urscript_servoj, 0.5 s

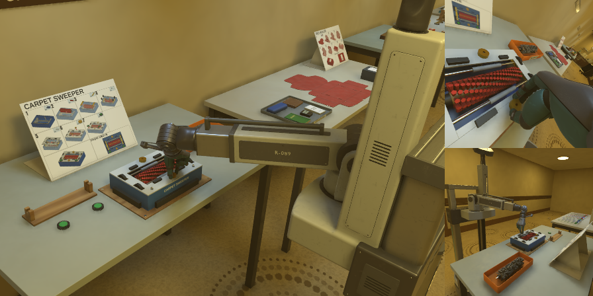R joints -24 83 85 -37 -82 93, 626 142 84, 2 1 -100, 44 -90 0, 20, tips 15 30 122, 24 64 123, 5 64 122, -8 28 64, -17 31 57. Torso joints 709. Base. Camera -285 1101 912, 52 -71 -48, -78 -62 8
servoj([-0.4246, 1.4484, 0.085, -0.6450, -1.4364, 1.6290])
rq_move(202)
set_thumb([0.015, 0.030, 0.122])
set_index([0.024, 0.064, 0.123])
set_middle([0.005, 0.064, 0.122])
set_ring([-0.008, 0.028, 0.064])
set_little([-0.017, 0.031, 0.057])
set_torso([0.709])
set_base([0.000, 0.000, 0.0000])

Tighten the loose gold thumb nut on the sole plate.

servoj([-0.4014, 1.4653, 0.168, -0.5119, -1.8710, 2.2146])
rq_move(194)
set_thumb([0.015, 0.028, 0.122])
set_index([0.024, 0.065, 0.123])
set_middle([0.005, 0.065, 0.122])
set_ring([-0.007, 0.028, 0.064])
set_little([-0.016, 0.031, 0.057])
set_base([0.000, 0.000, 0.0003])
